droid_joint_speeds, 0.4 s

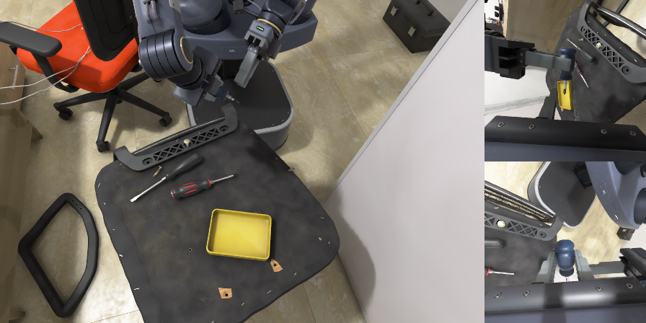R joints -4 37 -14 85 11 84 128, 440 -188 754, -39 42 -82, -57 59 57, 30. L joints -40 36 -2 121 7 -18 73, 442 -122 773, 56 -60 -58, -46 36 -81, 26. Torso joints 296. Camera 943 -277 1275, -48 17 -86, 25 97 6

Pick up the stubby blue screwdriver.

[0.00, 0.00, 0.00, 0.00, 0.00, 0.00, 0.00, 1.00, 0.02, 0.14, 0.02, -0.11, -0.01, -0.03, 0.00, 0.77, 0.000]
